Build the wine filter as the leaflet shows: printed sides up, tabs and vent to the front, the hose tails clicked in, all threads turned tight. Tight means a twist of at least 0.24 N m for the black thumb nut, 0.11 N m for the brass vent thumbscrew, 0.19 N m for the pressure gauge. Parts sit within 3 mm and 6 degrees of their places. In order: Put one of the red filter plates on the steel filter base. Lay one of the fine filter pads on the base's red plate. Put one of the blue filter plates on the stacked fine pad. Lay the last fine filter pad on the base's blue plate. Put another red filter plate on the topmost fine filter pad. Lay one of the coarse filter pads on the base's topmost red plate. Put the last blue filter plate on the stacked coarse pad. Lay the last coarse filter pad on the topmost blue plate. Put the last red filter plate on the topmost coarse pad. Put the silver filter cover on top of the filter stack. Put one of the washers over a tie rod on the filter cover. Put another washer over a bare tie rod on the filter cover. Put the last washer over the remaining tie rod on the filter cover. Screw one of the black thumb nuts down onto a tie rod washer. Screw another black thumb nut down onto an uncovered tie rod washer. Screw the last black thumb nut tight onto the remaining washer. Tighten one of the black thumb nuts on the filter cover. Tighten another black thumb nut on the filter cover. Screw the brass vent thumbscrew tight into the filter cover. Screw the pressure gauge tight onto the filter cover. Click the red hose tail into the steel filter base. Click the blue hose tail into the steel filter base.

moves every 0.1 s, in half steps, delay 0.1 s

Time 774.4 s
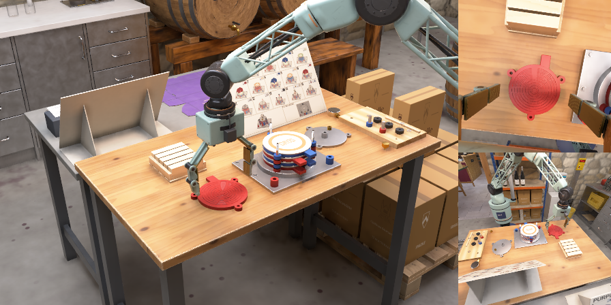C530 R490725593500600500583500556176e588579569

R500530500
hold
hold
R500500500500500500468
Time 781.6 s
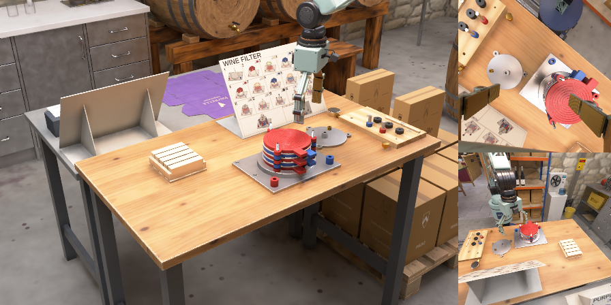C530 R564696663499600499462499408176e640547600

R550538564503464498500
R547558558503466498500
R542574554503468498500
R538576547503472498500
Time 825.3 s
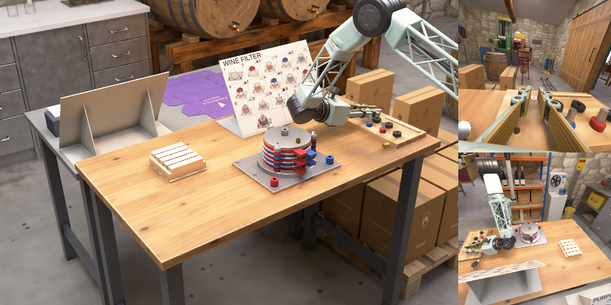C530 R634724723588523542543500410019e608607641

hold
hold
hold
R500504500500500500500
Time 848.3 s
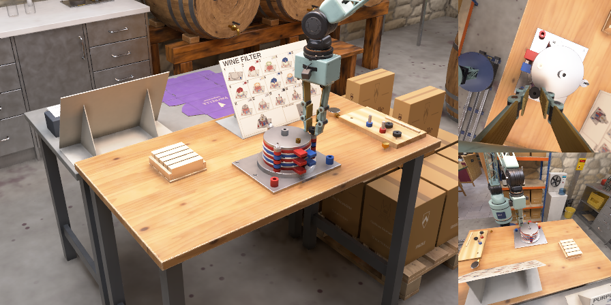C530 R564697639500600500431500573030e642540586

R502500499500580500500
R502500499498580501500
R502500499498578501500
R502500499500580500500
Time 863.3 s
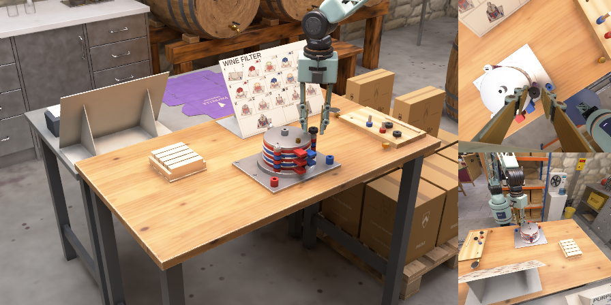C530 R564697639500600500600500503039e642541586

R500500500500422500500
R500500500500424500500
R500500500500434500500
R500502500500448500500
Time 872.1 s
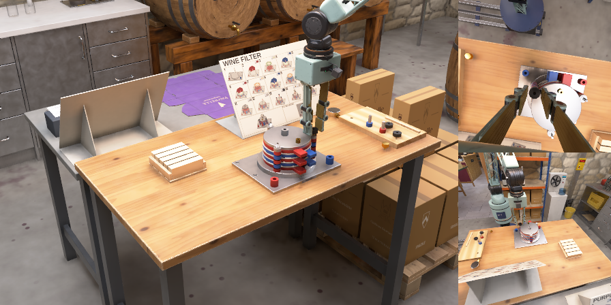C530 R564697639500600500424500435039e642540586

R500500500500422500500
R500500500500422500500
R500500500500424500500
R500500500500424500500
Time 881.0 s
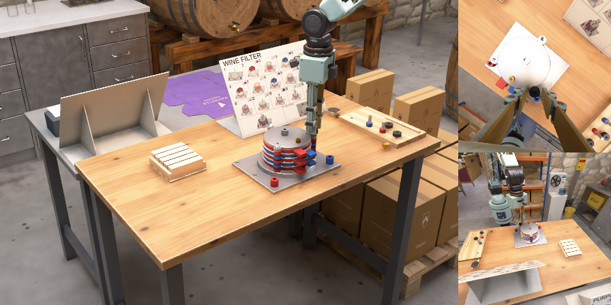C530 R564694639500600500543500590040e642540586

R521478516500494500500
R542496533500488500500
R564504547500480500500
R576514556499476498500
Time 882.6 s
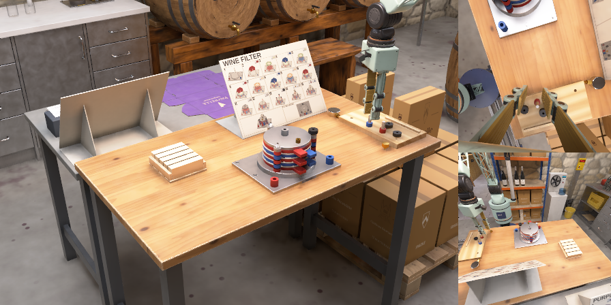C530 R624704682499600499479501598043e668539608

R573524555503476498500
R562518543502480496500
R545518534502488496500
R532528523502492496500
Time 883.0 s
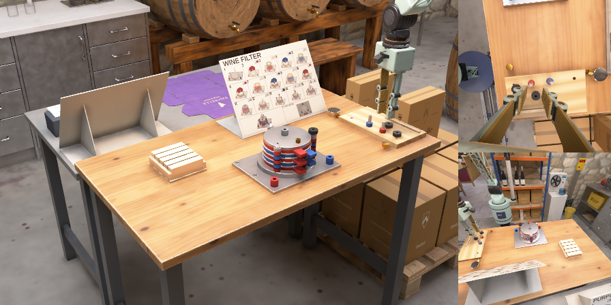C530 R639709693499600499464501593043e675542616

R522534518502494496500
R510524510
hold
hold
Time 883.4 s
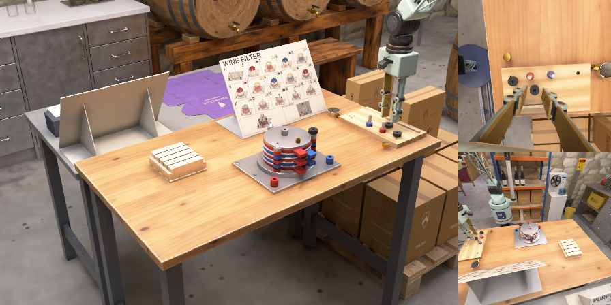C530 R643714696500600499460501592043e676545622

R500500500
hold
hold
hold
R500520500500500500497
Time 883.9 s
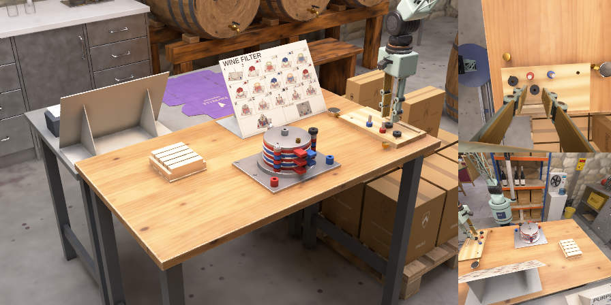C530 R643714696500600500460500592043e675544621

R501540502
R501542502
R502526499
R500512500
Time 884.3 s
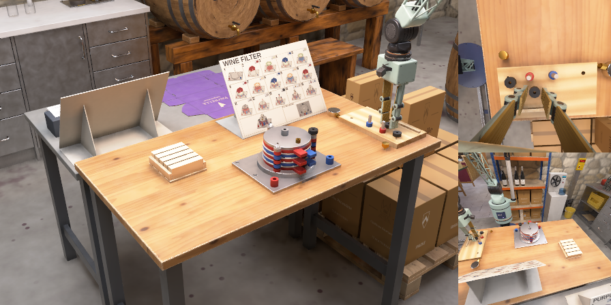C530 R643721696500600499460501592040e674547625

hold
hold
R500498500501500502480
hold
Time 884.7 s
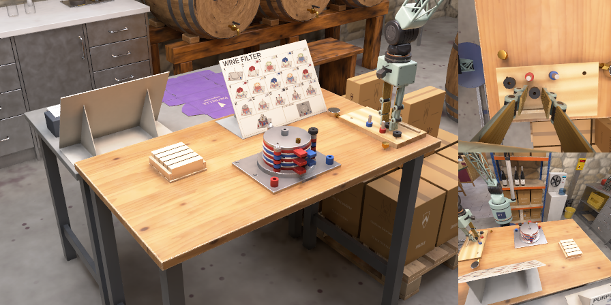C530 R643722697500600500460500592040e673548626

R500500500
hold
hold
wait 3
R495466499500492500500
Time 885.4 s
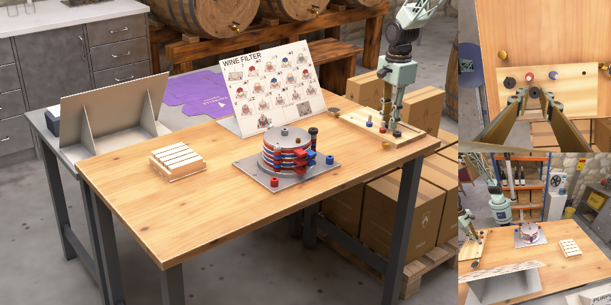C530 R643722696500600500460500592030e674548626

R485432495500482500500
R474428487499468498500
R462454485499456498500
R453476483499442498500
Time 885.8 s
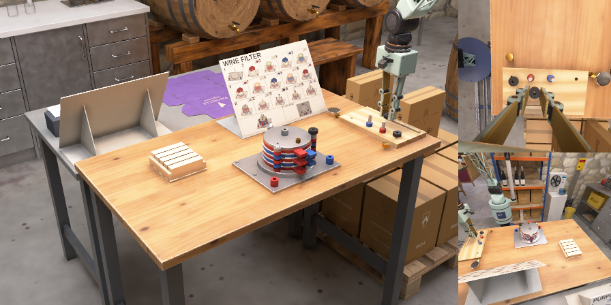C530 R640711695500600501448499585030e675543619

R451484482500434500500
R448492481498430501500
R447492480498430501500
R445492481498430501500
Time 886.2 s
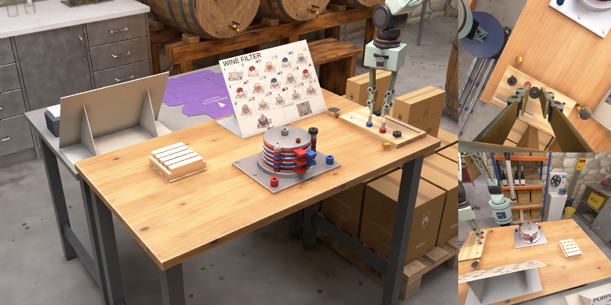C530 R629707691501600501414500551030e670542615

R447492480498430501500
R447492480499430503500
R446490478499428503500
R447490480498428501500
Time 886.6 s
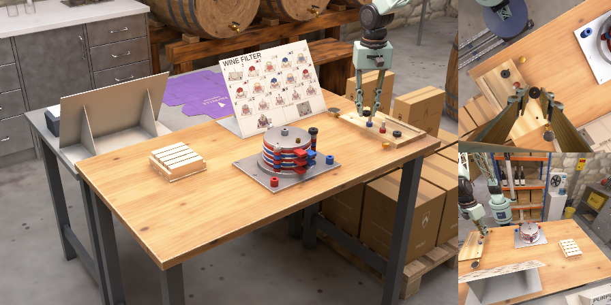C530 R617705687501600501400501498030e664542612

R445492481498430501500
R445492481498430501500
R446490478499430503500
R445492481499430503500
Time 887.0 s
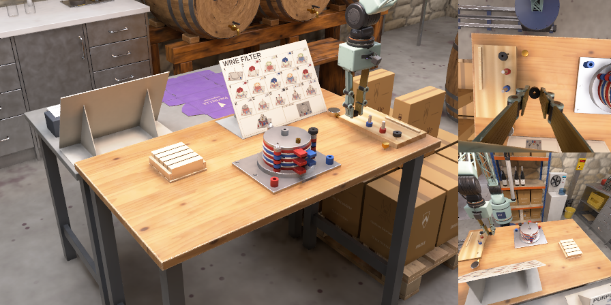C530 R603702682501600500421501439030e657543608

R445492481499430503500
R444492479498430501500
R446490478498428501500
R445492481499428503500
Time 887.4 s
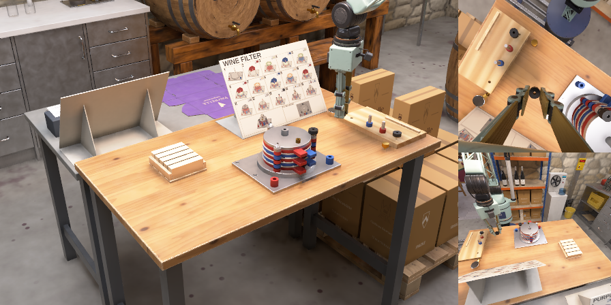C530 R593701678501600500458501409030e653544607

R447492480499430503500
R447492480499430503500
R447490480498430501500
R444492479498430501500
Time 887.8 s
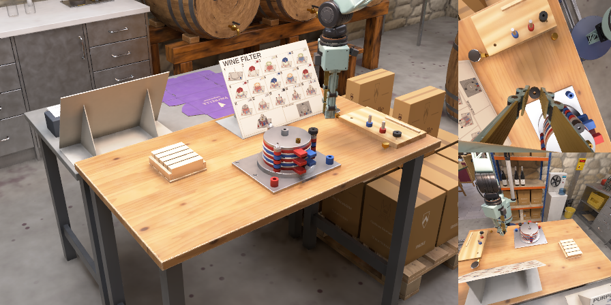C530 R581699673501600500512500401030e647545604

R444492479499430503500
R445492481499428503500
R448490481501428502500
R450492480501430502500
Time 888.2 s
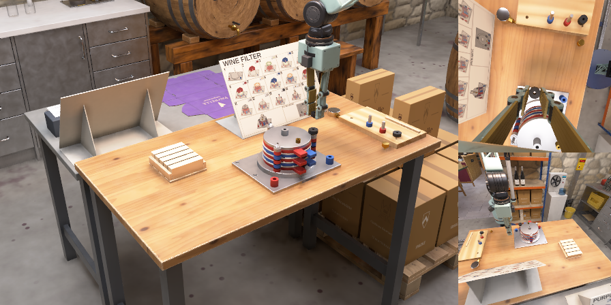C530 R568697669501600500563500422030e641548602

R452492481499432503500
R448494481498432501500
R441492478498432501500
R441494478498430501500
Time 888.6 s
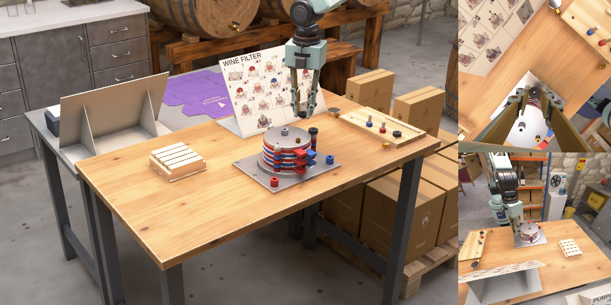C530 R557695665501600500594499467030e635550600

R447496480499430503500
R448496481499430503500
R444494479499430503500
R444496479501430502500
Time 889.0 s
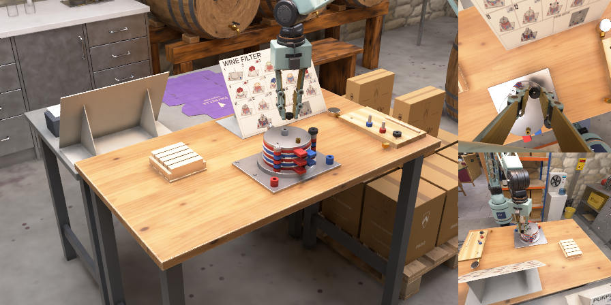C530 R545693660501600500598499521030e628553599

R447498480501432502500
R453498483499440503500
R465500488498452501500
R480500493499474503500
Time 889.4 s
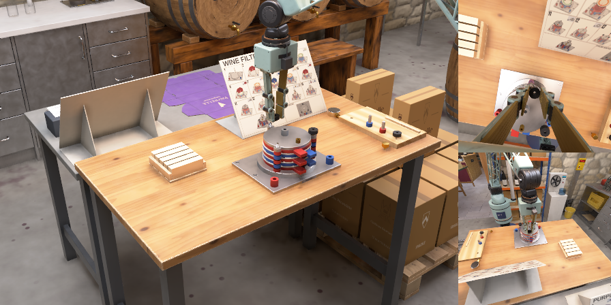C530 R533693656501600500575499566030e621557597

hold
hold
hold
hold
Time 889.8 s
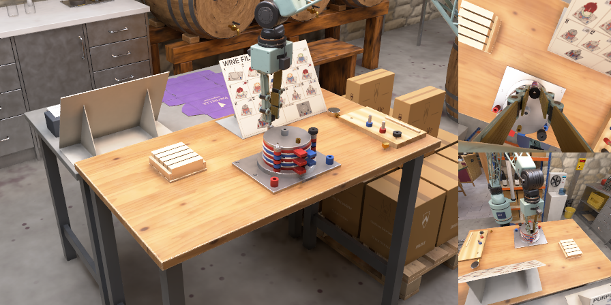C530 R530693655500600500567500575030e620558597

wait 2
R502502499
R502504499
R502502499
hold
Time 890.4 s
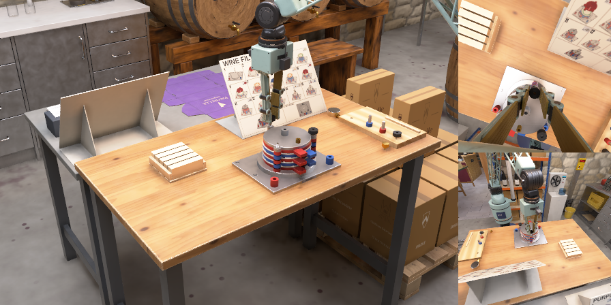C530 R531693655500600500567500574030e621558597

hold
hold
R500506500
R500512500
R500514500
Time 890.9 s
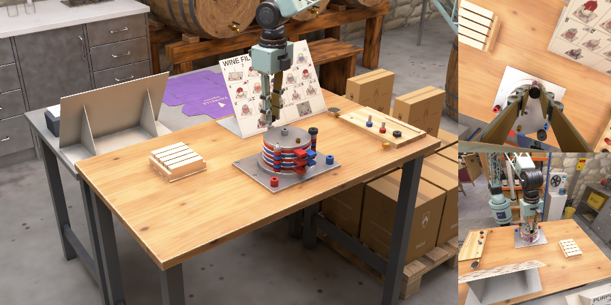C530 R531694655500600500567500574030e620558597

R500514500
R500516500
R498516501
R500512500
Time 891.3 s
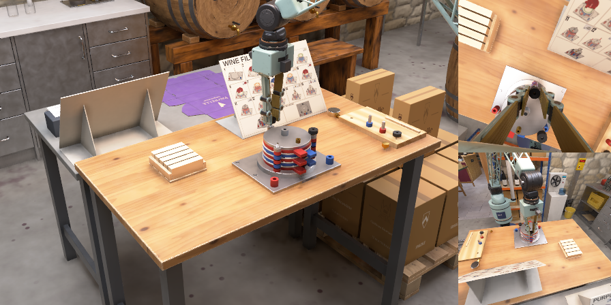C530 R531696655500600500567500574029e620559597

R500502500
hold
hold
R502500499500534500500
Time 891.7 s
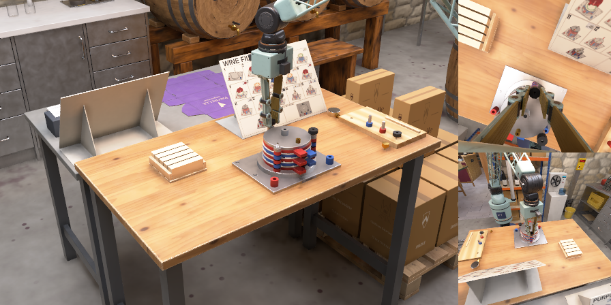C530 R531697655500600500567500574028e620559598

R502500499500568500500
R502500499500578500500
R502500499500578500500
R502500499500578500500
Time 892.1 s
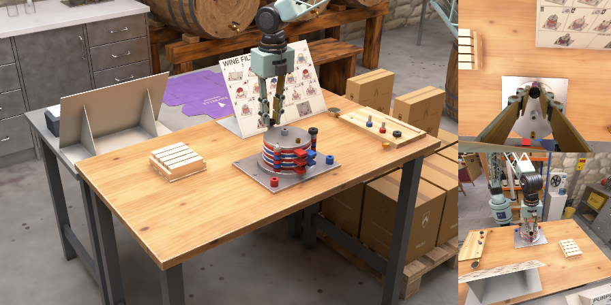C530 R531697655500600500591500542028e620559598

R502500499499580498500
R502500499499580498500
R502500499500578500500
R502500499500578500500
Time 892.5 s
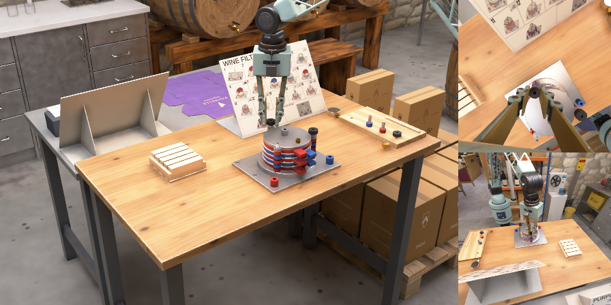C530 R530697655500600500597500475028e620559597

R502500499499580498500
R504500500500580500500
R504500500500578500500
R503500498499578498500
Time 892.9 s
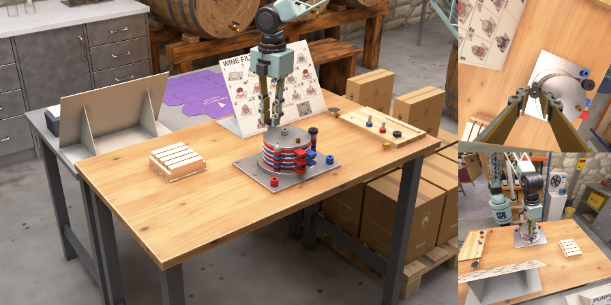C530 R530697655500600500570501429028e620559597

R503500498499580498500
R503500498500580500500
R503500498498578501500
R503500498497578499500
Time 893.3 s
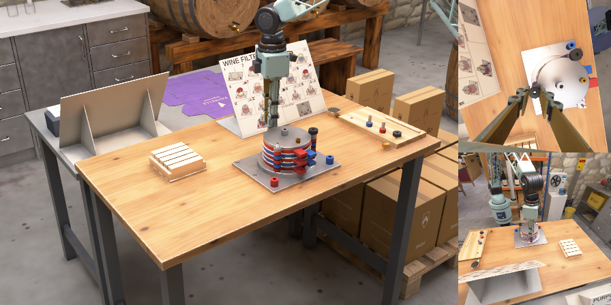C530 R530697655500600501516501401028e619559597

R505500497499580498500
R505500497500580500500
R505500497497578499500
R505500497497578499500
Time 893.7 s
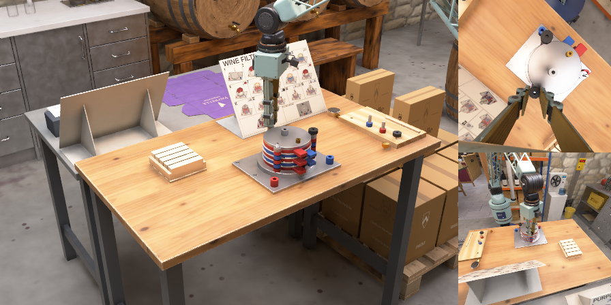C530 R530697655500600501457501410028e619559597

R505500497497578499500
R504500495497580499500
R504500495497580499500
R504500495497580499500
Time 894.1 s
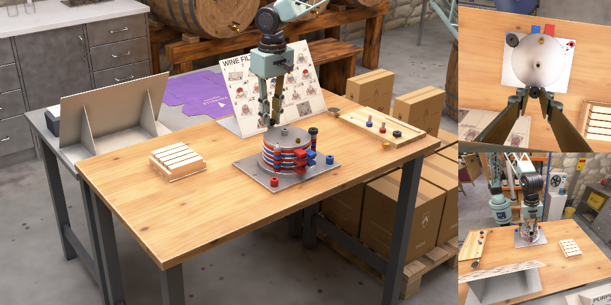C530 R530697655500600501413500451028e619559597

R502498496498578501500
R502498496498578501500
R502498496498580501500
R502498496498580501500
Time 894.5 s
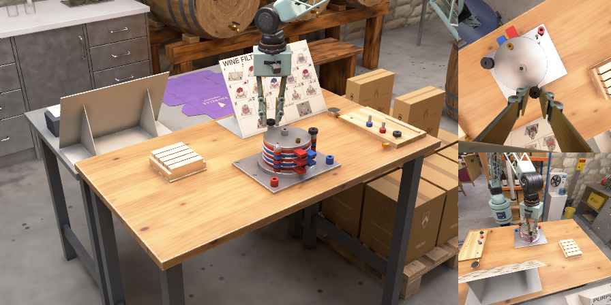C530 R531697655500600501400500510028e619559598

R502498496498578501500
R502498496498578501500
R501498495498578501500
R500498496498580501500
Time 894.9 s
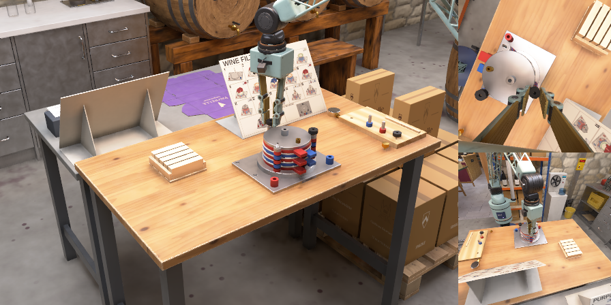C530 R531697655501600500424500565028e619559598

R501498497499580503500
R501498497501578502500
R501498497500578500500
R501498497500580500500
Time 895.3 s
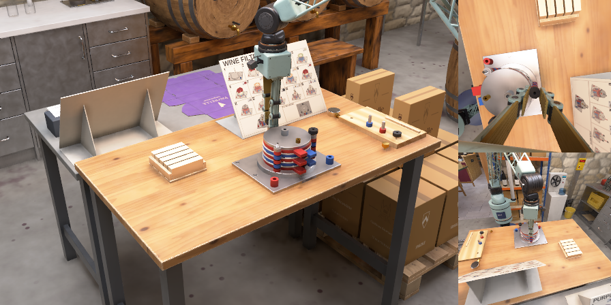C530 R531697655500600500475500597028e619559598

R501498497500576500500
R501498497500562500500
R501498497500546500500
R501498497500524500500
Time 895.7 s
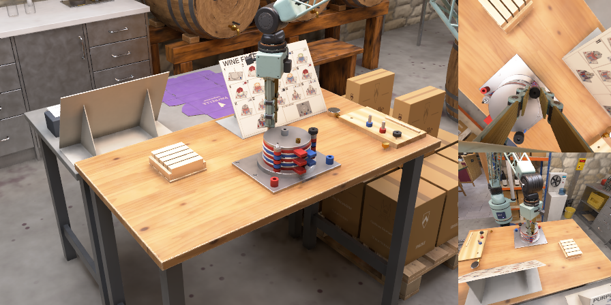C530 R531697655500600500530500595028e619559598

hold
hold
R501498497500500500510
hold
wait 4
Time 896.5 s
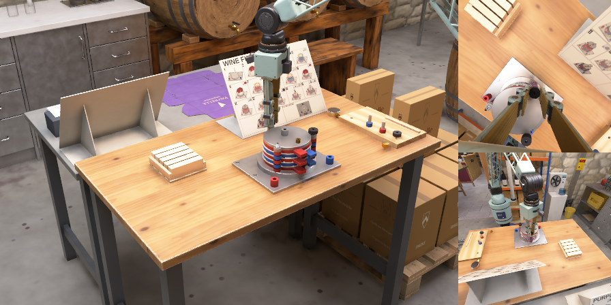C530 R531697655500600500540500592028e619559598

hold
hold
R498500501500490500500
R498500501500460500500
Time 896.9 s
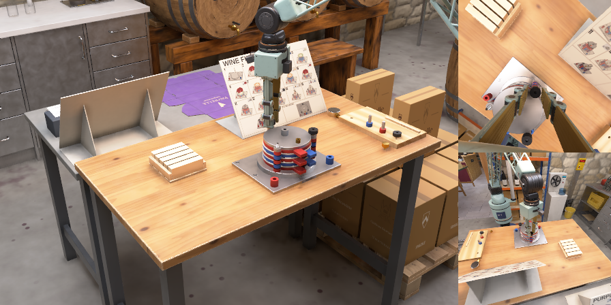C530 R531697655500600500540500592039e619559597

R500500500500432500500
R500500500500422500500
R501500502500422500500
R500500500500422500500
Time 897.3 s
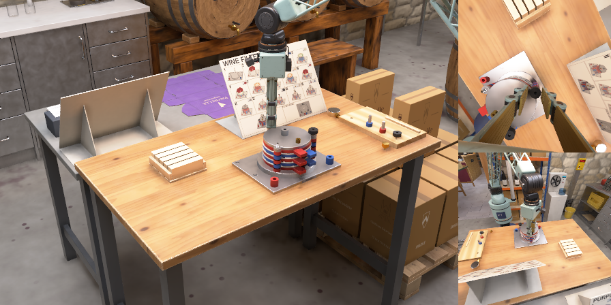C530 R531697655500600500497500600038e619559598

R500500500500422500500
R500500500500422500500
R500500500500422500500
R500500500500422500500
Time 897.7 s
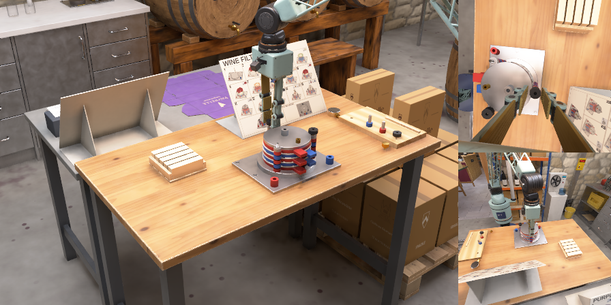C530 R531697655500600500440500580038e619559598

R500500500500422500500
R500500500500422500500
R500500500500422500500
R500500500500422500500
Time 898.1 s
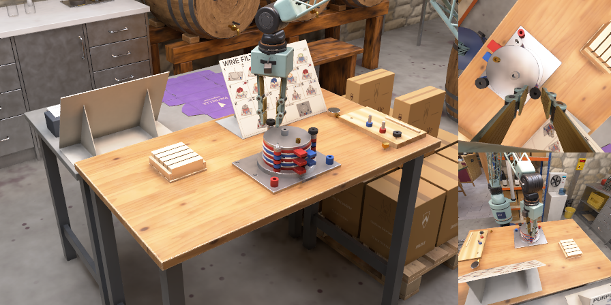C530 R531697655500600500405500531038e619559598

R500500500500422500500
R500500500500422500500
R500500500500422500500
R500500500500424500500
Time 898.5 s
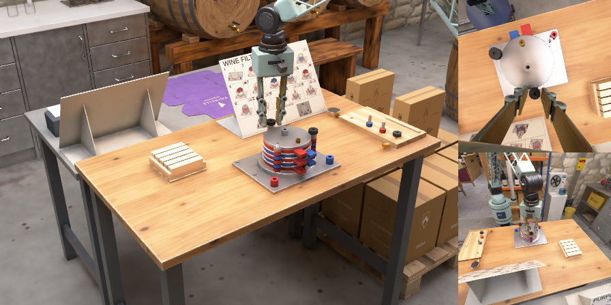C530 R531697655500600500407500463038e620559598

R500500500500424500500
R500500500500422500500
R500500500500422500500
R500500500500422500500
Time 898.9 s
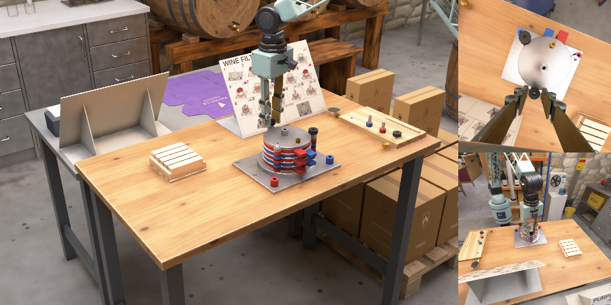C530 R531697655500600500438500421038e620559598

R500500500502422499500
R500500500502422499500
R500500500500422500500
R501500502500422500500
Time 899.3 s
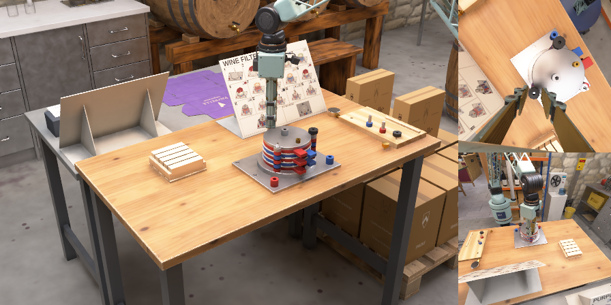C530 R531697655500600500495500400038e619559597

R500500500500422500500
R499500498500422500500
R500500500500424500500
R500500500500422500500
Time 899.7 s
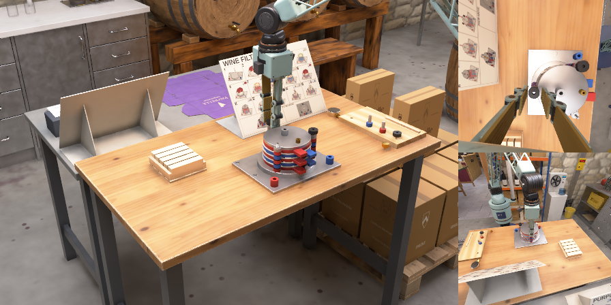C530 R531697655500600500559500420038e619559598

R500500500500422500500
R500500500500422500500
R500500500500422500500
R500500500500422500500
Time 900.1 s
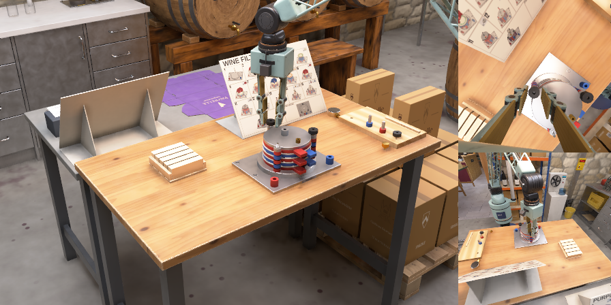C530 R531697655500600500592500461038e619559598

R500500500500424500500
R500500500500422500500
R500500500500422500500
R500500500500422500500
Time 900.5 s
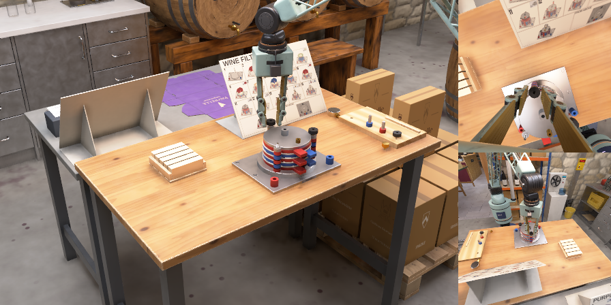C530 R531697655500600500598500521038e619559598

R500500500500428500500
R500500500500442500500
R500500500500460500500
R500500500500482500500
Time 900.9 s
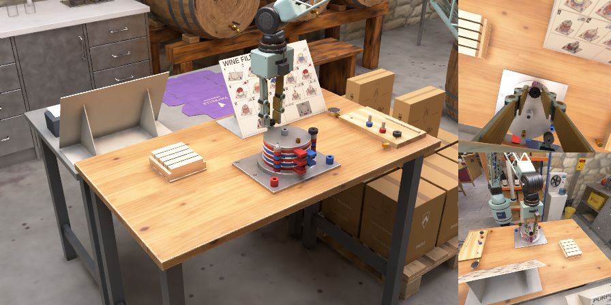C530 R531697655500600500573500569038e619559598

hold
hold
R500500500500500500481
hold
hold
